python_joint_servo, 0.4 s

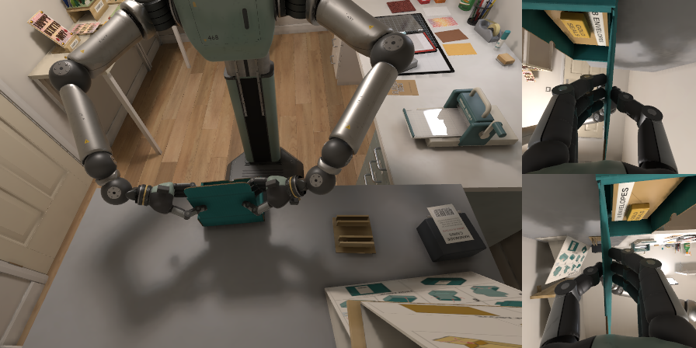R joints 83 39 -109 73 -22 51 -38, 618 -80 978, -7 88 -47, -100 -9 -1, 5, tips 0 -13 145, 23 8 146, 0 9 145, -23 10 145. L joints 83 42 -109 81 -16 42 -30, 609 58 979, 0 -89 -46, 100 1 -1, 4, tips 0 10 143, 23 -11 145, 0 -12 145, -23 -15 145. Torso joints 787. Base. Camera 981 195 1666, -56 -12 -82, -5 99 -11
right.servo_j([1.450, 0.688, -1.900, 1.271, -0.377, 0.891, -0.669])
right.gripper.move(0.005)
right.move_thumb(0.000, -0.013, 0.145)
right.move_index(0.023, 0.008, 0.146)
right.move_middle(0.000, 0.009, 0.145)
right.move_ring(-0.023, 0.010, 0.145)
left.servo_j([1.442, 0.731, -1.903, 1.413, -0.273, 0.732, -0.527])
left.gripper.move(0.004)
left.move_thumb(0.000, 0.010, 0.143)
left.move_index(0.023, -0.011, 0.145)
left.move_middle(0.000, -0.012, 0.145)
left.move_ring(-0.023, -0.015, 0.145)
torso.move(0.787)
base.move(0.000, 0.000, 0.000)

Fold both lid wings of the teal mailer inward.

right.servo_j([1.447, 0.672, -1.895, 1.261, -0.376, 0.887, -0.663])
right.gripper.move(0.000)
right.move_thumb(0.000, -0.008, 0.143)
right.move_index(0.023, 0.004, 0.144)
right.move_middle(0.000, 0.006, 0.144)
right.move_ring(-0.023, 0.005, 0.143)
left.servo_j([1.450, 0.695, -1.917, 1.338, -0.285, 0.806, -0.548])
left.gripper.move(0.000)
left.move_thumb(0.000, 0.000, 0.139)
left.move_index(0.023, -0.003, 0.143)
left.move_middle(0.000, -0.005, 0.143)
left.move_ring(-0.023, -0.009, 0.144)
